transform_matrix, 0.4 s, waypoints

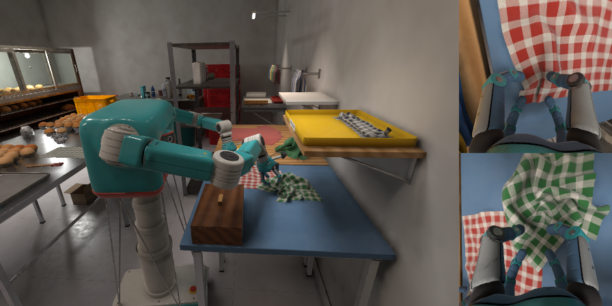R 579 -11 59, 45 20 -87, -71 -52 -49, 50, tips 0 -31 123, 32 0 123, 0 32 124, -31 0 123. L 418 227 23, 19 -28 -94, 53 -78 34, 50, tips 0 32 123, 31 0 123, 0 -32 123, -32 0 123. Base. Camera 316 -936 567, 7 92 -38, 100 -8 -2
right matrix: 0.547 -0.705 0.451 0.579 -0.832 -0.516 0.203 -0.011 0.089 -0.486 -0.869 0.059; gripper: 0.050; thumb: 0.000 -0.031 0.123; index: 0.032 0.000 0.123; middle: 0.000 0.032 0.124; ring: -0.031 0.000 0.123
left matrix: 0.827 0.530 0.190 0.418 0.563 -0.777 -0.282 0.227 -0.002 0.340 -0.941 0.023; gripper: 0.050; thumb: 0.000 0.032 0.123; index: 0.031 0.000 0.123; middle: 0.000 -0.032 0.123; ring: -0.032 0.000 0.123
base: 0.000 0.000 0.000

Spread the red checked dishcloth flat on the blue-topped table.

right matrix: 0.539 -0.706 0.458 0.586 -0.837 -0.508 0.203 -0.018 0.089 -0.493 -0.865 0.047; thumb: 0.000 -0.032 0.123
left matrix: 0.826 0.530 0.190 0.418 0.563 -0.775 -0.286 0.226 -0.004 0.343 -0.939 0.021; gripper: 0.056; middle: 0.000 -0.038 0.125
